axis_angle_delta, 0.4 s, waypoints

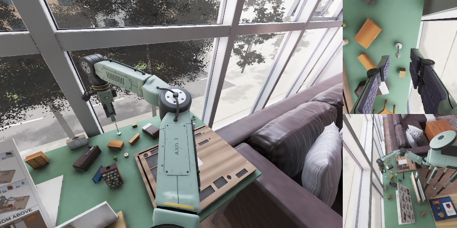R 771 253 136, 0 0 -100, 87 49 0, 36. Base. Head -4 37. Camera 243 -6 531, 80 -6 -60, -7 -100 0

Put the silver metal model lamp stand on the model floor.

position: -0.1 -0.6 -11.2; rotation: 0.74 -0.67 -0.02 0.3
base: 0.0 0.0 0.0
